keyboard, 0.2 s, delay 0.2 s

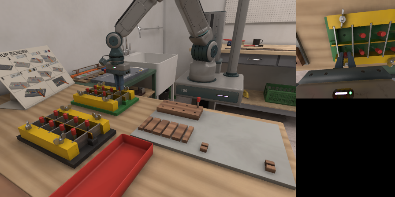R -149 282 791, 0 100 0, -88 0 47, 12. Base. Camera 371, -1 40 92, 100 3 0

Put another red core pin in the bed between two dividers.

> f4 x12
